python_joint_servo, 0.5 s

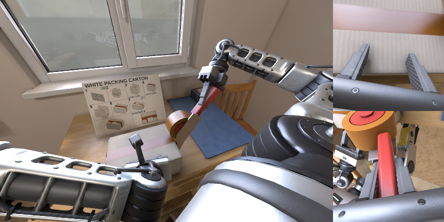R joints 93 99 -82 102 -46 107 27, 266 -393 274, -19 64 -74, -30 -76 -58, 22. L joints 96 -13 -110 120 41 -81 113, 290 -146 140, 59 -37 -72, -53 -85 0, 60. Torso joints 382. Base. Head -42 38. Camera 104 -57 508, 59 -53 -62, -67 -74 0
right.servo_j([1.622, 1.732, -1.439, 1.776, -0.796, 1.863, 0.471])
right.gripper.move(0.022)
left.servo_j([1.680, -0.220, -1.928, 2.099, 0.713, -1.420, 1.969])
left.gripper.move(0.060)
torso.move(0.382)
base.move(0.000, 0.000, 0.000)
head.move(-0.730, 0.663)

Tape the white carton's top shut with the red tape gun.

right.servo_j([1.659, 1.745, -1.408, 1.686, -0.748, 1.968, 0.442])
right.gripper.move(0.000)
left.servo_j([1.678, -0.218, -1.928, 2.093, 0.722, -1.411, 1.962])
torso.move(0.379)
